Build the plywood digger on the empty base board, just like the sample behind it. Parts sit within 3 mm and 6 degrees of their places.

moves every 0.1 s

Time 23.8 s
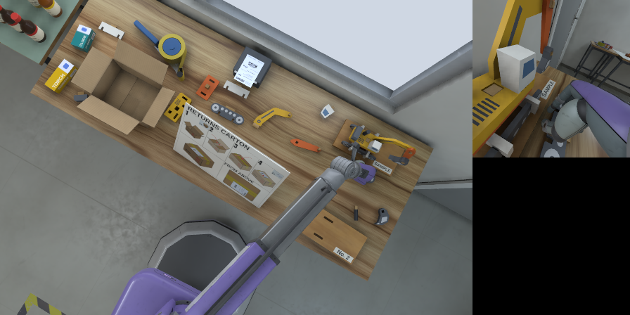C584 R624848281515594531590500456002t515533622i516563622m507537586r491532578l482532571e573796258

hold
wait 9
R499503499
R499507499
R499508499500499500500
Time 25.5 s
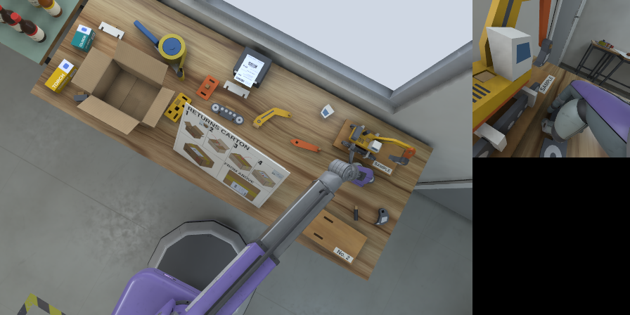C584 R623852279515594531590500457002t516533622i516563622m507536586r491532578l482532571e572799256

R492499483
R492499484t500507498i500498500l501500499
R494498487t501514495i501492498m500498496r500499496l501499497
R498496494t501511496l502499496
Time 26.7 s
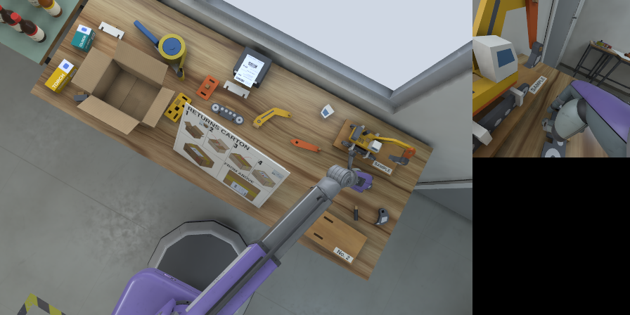C584 R621848274515594531590500457000t515534622i516562622m506535585r492530577l482532569e569795251

Rt500497501i500503501
Rt500489502i499512501
Rt500475503i499526500
Rt500466501i500534497l500500501
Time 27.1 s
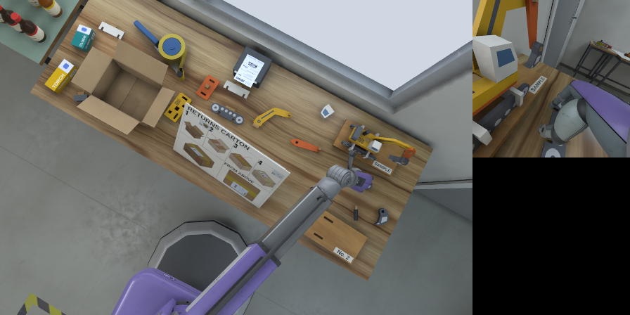C584 R621848274515594531590500457027t515517625i515581623m506537587r492531578l482532570e569795251

Rt500468498i500528495
hold
Rt500490498
hold
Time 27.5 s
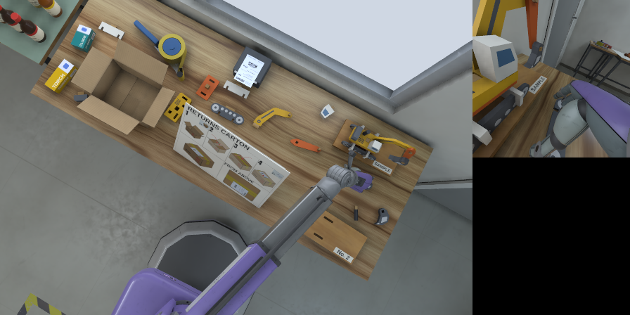C584 R621848274515594531590500457064t515491622i515603619m506537587r492531579l482532570e569795251

hold
R499496498498497502500t500503500i500497501
R499493496496493503500t500507500i500494502
R499489495494487505500t500510500i500491503
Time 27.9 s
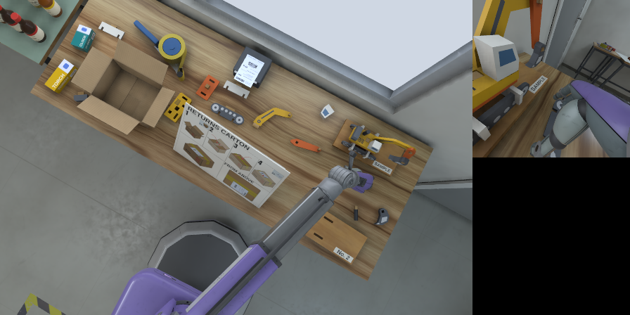C584 R620847273510596528593501463058t515495622i515599620m506537587r492531579l482532570e570793250

R499486495493481506500t500510499i500490502
R499486495493477506500t500509498i500490496
R499488494493476506500t500510491i500492494
R499490495493475505500t500510487i500495492
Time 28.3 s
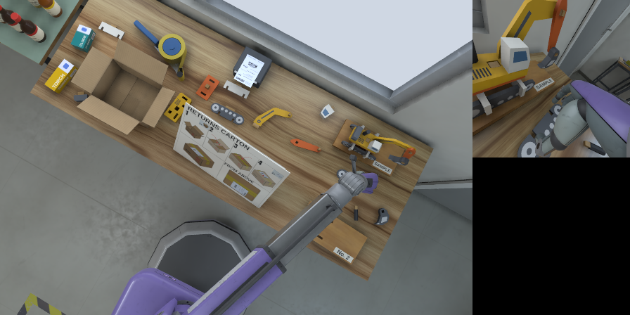C584 R619842271494598518600507494038t515509617i515586617m506537587r492531579l482532570e574786245

R499493496494473505500t500504493i500496493
R499495496495473503500t500501496i500497494
R498497496496473502500t500502499i500497500r500500499
R498499496496473501500t500507497i500495500m500499497r500499497l501500498
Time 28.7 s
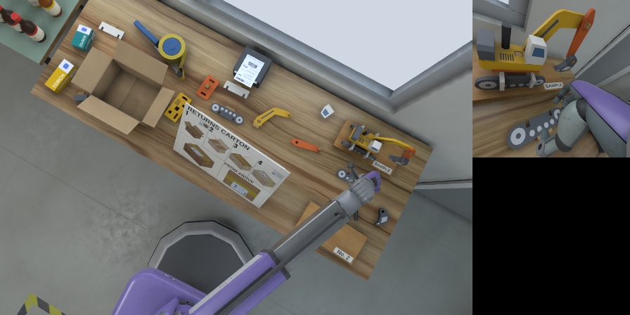C584 R618841269485599506594512531031t515513610i515582612m506537587r492531578l482532570e580783240

R498501496497473500500t500501498i500500499m500499500r500500499l500500501
R498503496498472499500m500500501l500500501
R498505496499472498500
R498508497500473496500
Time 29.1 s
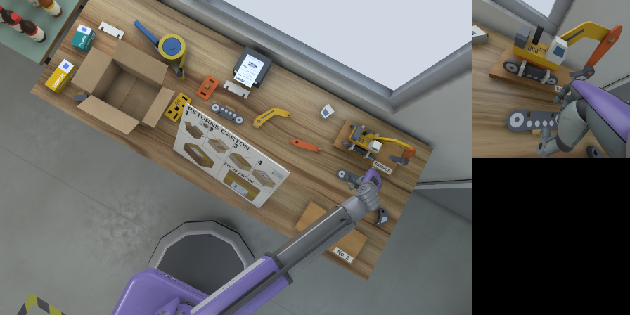C584 R618842268486599498575512565031t515513609i515582610m506536587r492531578l482532570e585784235

R498510497501473495500
R497512496502474495500
R497513497502476495500
R498512497502480495500
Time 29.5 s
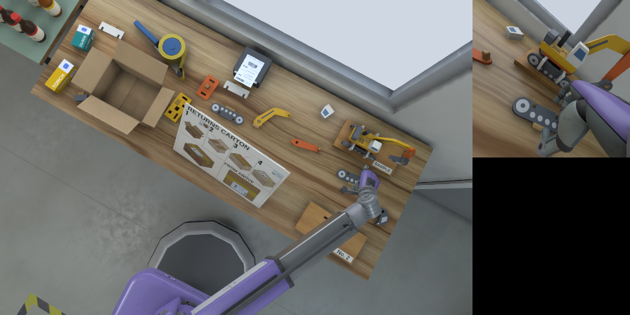C584 R617848267495600497548505587031t515513609i515583610m506536587r492531578l482532570e588789230

R499509498502486496500
R499506499501492497500
hold
hold
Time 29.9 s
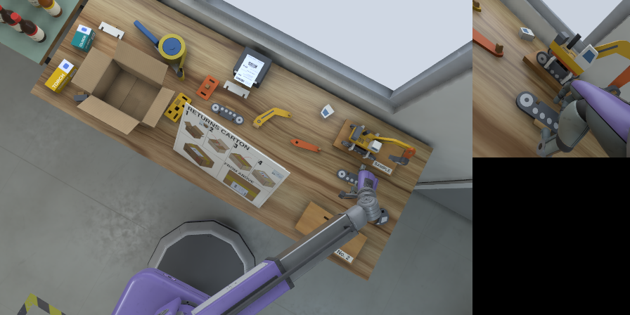C584 R617850266499600498539503592031t515513609i515583610m506536587r492531578l482532570e589793228

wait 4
R499500499500499500500
R499503499
R500504499501499500500
R500504500
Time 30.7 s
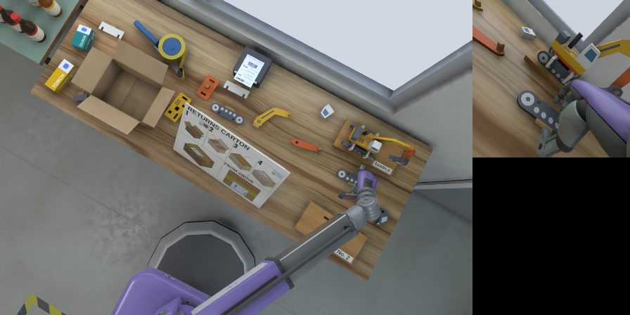C584 R617851266499600498538502592031t515513609i515583610m506536587r492531578l482532570e590794228

R500504500
R499505500
R499504499
R499504499
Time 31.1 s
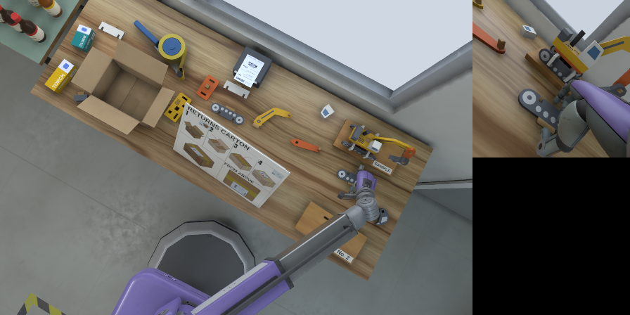C584 R617854266499600498538502592031t515513609i515583610m506536587r492531578l482532570e590796228

R500503499
R500503499
R500502499
R499502500
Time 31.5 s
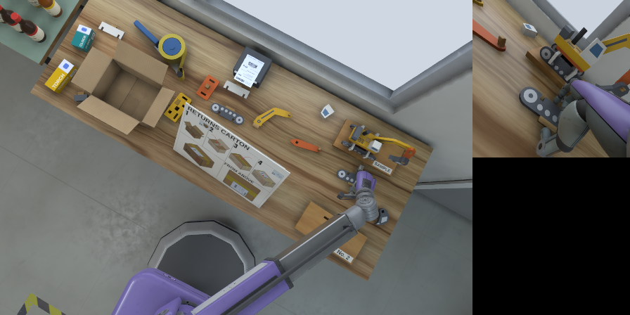C584 R617855266499600498538502592031t515513609i515583610m506536587r492531578l482532570e590797228

R499502500
R500499499
hold
R500499500
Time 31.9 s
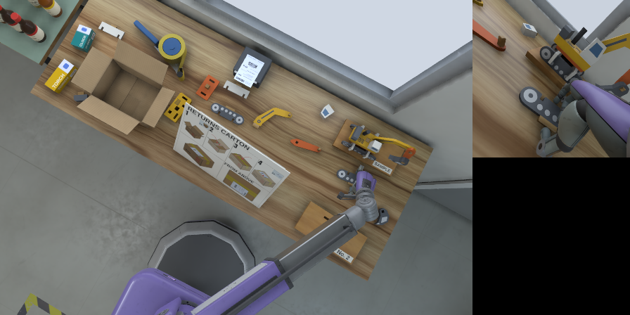C584 R617855266499600498538502592031t515513609i515583610m506536587r492531578l482532570e590797228

R499499500
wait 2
Rt500501499i500498498
R499500500t501505497i501495495
R499501500t501505497
Rt501505498i501496497
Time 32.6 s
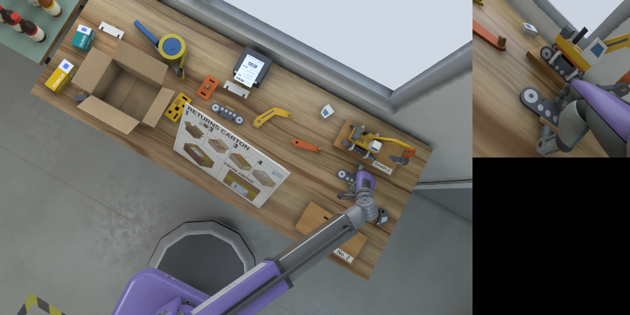C584 R617856266499600498538502592025t516517606i516578606m506536587r492531578l482532570e590798228

R500500499i500496499
R500500499i500499500m500500499
R500501499t500504499i501496499m500498496r500499496l501500497
Rl502499496
Rt500505499i501495498m500498496r500499496
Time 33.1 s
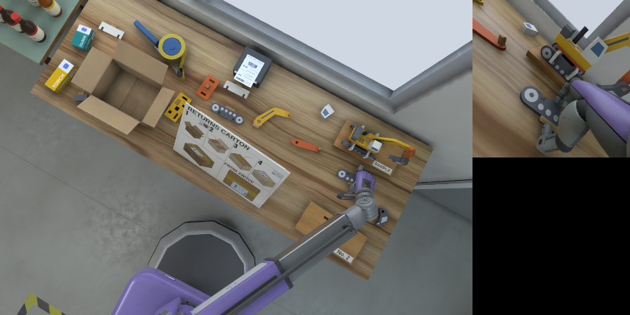C584 R617856266499600498538502592022t517519606i517578605m506535584r492531575l482532568e590798228

R500501500m500498496r500499496l501499496
Ri500495499m500498496r500499496l501499496
Rm500499496r500499496l501500496
Rm500499496r500499496l501500497
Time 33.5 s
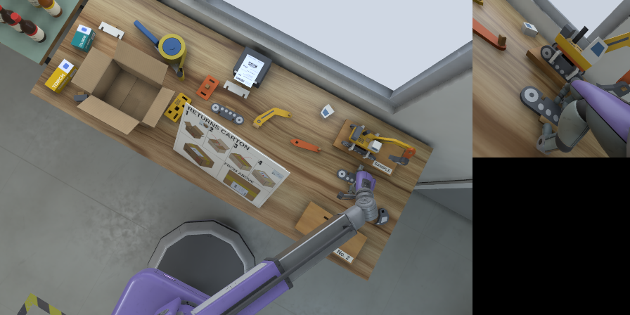C584 R617856266499600498538502592021t517519606i516578605m507533579r492529571l483530563e590798228

Rm500499496r500499496l501500497
hold
R500499500m500500497r500500497
R499496500
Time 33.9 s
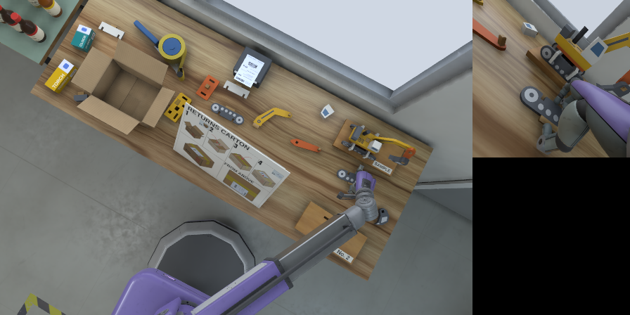C584 R617856266499600498538502592020t516519606i516577605m507532575r492529567l483530559e590798228

R499492500
R499490500t500505499m500501498r499500497l500501500
R500487499500500499500
R499483498501499499500
